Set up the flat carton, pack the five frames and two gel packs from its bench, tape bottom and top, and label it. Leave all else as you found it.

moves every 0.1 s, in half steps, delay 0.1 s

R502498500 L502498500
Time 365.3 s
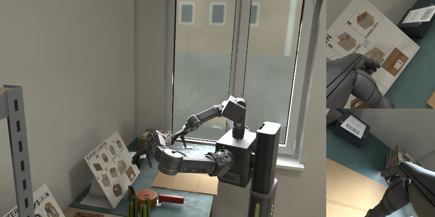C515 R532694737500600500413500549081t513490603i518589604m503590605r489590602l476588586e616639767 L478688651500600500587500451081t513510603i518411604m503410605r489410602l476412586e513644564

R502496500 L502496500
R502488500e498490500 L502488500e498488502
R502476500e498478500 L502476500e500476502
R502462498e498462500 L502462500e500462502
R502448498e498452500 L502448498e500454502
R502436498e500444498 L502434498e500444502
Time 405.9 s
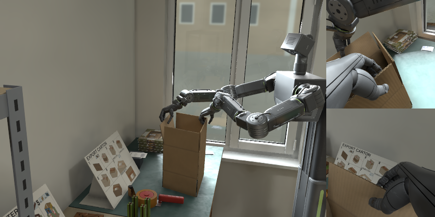C515 R508637685483586453402490516029t514515604i517557605m502554605r490555602l476556593e609603730 L570636683513596525587501451030t513476604i518432605m504435605r489439602l476436592e614610593

Rt499503500m501505500r500505500l501507499 Li500503500m500503500
Rm501504500r500504499 Lt500503500i500504500
Li500505500
Rl500501500
R504494498 L504496500
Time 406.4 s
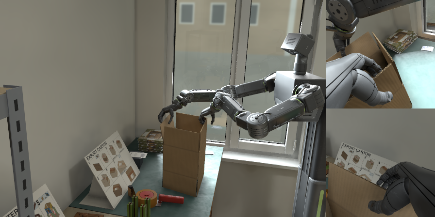C515 R508637685483586453402490516034t513516605i517562606m503563605r490563602l477565591e609603730 L570636683513596525587501451034t513484604i518436605m504437605r489438602l476435592e614610593

R504490498 L504490500
R504476500 L504476500
R506458500 L502460498
R510438494498500500500 L500444496e486462498
R518422488496498498500 L498434492e482446492
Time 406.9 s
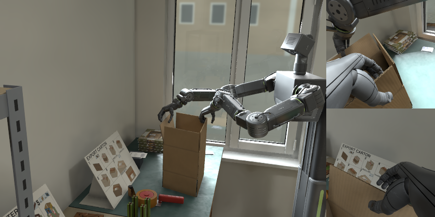C515 R508633685483586453402490516034t513516605i517562606m503563605r490563602l477565592e609601731 L570632683513596525587501451034t513484604i518437605m504437605r489438602l476435592e613607593

R534414470492492496500 L490438482500498502500e486446484
R552412452486486494500 L482454470502496502500
R568414434482480490500 L472470458502496504500
R580416422478478488500 L468482452504494504500
R584416414478476488500 L464488448504494506500
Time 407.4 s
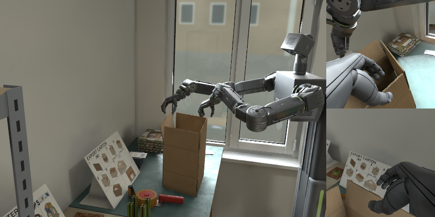C515 R516617677489583445401494510034t513516605i517562606m503563605r490563602l477565592e609599735 L566623679511596526588502452034t513484604i518437605m504437605r489438602l476435592e612600588

R584416412478476488500 L464492448504494504500
R582412412480476488500 L464492448502494504500
R580410412480476490500e488474480 L464492450502494504500
R576406410482476492500 L464492450502494506500
R574404410484476492500 L464492450502492504500
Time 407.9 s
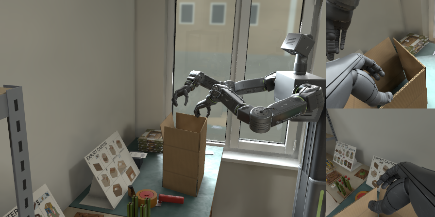C515 R531600660505575434400502495034t513516605i517562606m503563605r490563602l477565592e608596733 L559621669508596528590506456034t513484604i518437605m504437605r489438602l476435592e614600582

R570402410486478494500e486448468 L464492450502492504500
R568400410490478496500e486438464 L464492450502492504500
R564398410492480498500e486428458 L462492448502492504500
R562396412494482500500e488420452 L462490448502492504500e504500490
R558392412498482502500e492416442 L460490446502492504500e506504490
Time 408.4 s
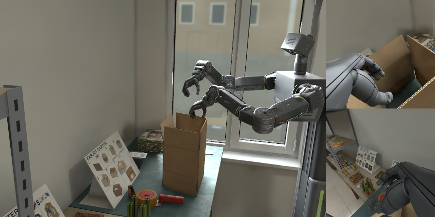C515 R544581642517569430402504481034t513516605i517562606m503563605r490563602l477565592e605584726 L551620659504595530592509461034t513484604i518437605m504437605r489438602l476435592e616599578

R556392410502484504500e498408434 L458490444502490502500e504498490
R556392410508486506500e506396426 L454492440500488502500
R556394410514488510500e516386420 L448490434500486500500
R550410424520492514500e524388426 L448492436498486500500
R544434442524496516500e528402438 L454494440498486498500
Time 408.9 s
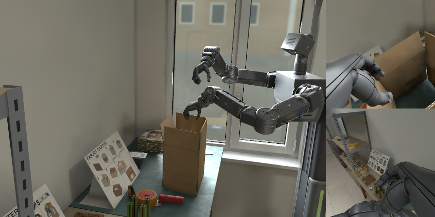C515 R555561624521573435404502471034t513516605i517562606m503563605r490563602l477565592e607564713 L541618647501595531594510467034t513484604i518437605m504437605r489438602l476435592e617598576

R532460466520500512500e522432456 L466494458498488498500
R518478486512502508500e514462476
R508490498
hold
L502500502
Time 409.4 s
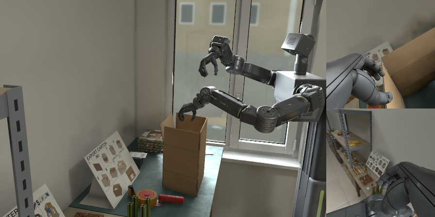C515 R559554618517581443404499471034t513516605i517562606m503563605r490563602l477565592e609555708 L536618640500595530596508473034t513484604i518437605m504437605r489438602l476435592e616597576

hold
hold
hold
R506498504
R506498508 L504498504
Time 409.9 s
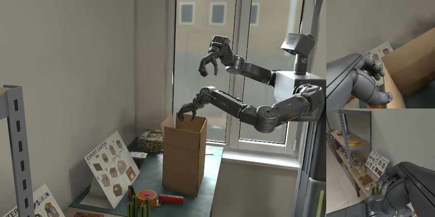C515 R559554618516581443404499471034t513516605i517562606m503563605r490563602l477565592e610555708 L536618640500595530596508473034t513484604i518437605m504437605r489438602l476435592e617597576

hold
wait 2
L504498502
hold
hold
B501500498
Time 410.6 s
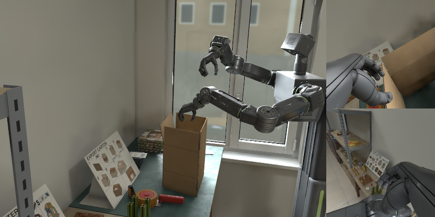C515 R559554619516581443404499471034t513516605i517562606m503563605r490563602l477565592e609555709 L536618640500595530596508473034t513484604i518437605m504437605r489438602l476435592e617597576

B506501487
R504500504 B514502469
B522503452
B527503442
B528503441
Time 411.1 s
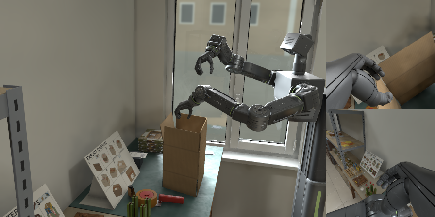C515 R550554632510581442402499481034t513516605i517562606m503563605r490563602l477565592e607555719 L528617656503595530593509464034t513484604i518437605m504437605r489438602l476435592e597597587

B524503447
B518502461
B509501479
hold
hold
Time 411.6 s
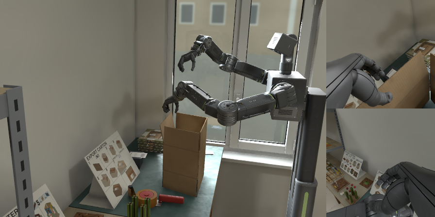C515 R535554654502580441400499495034t513516605i517562606m503563605r490563602l477565592e606555729 L518618681508595529587508451034t513484604i518437605m504437605r489438602l476435592e581597598

hold
hold
hold
hold
hold
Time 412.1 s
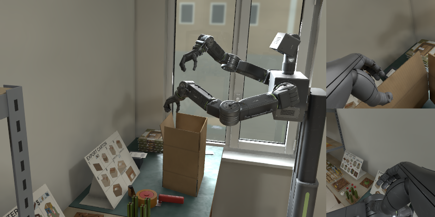C515 R536554653502581441400499495034t513516605i517562606m503563605r490563602l477565592e606555729 L518618680508595529587508451034t513484604i518437605m504437605r489438602l476435592e581597598

hold
hold
hold
hold
hold
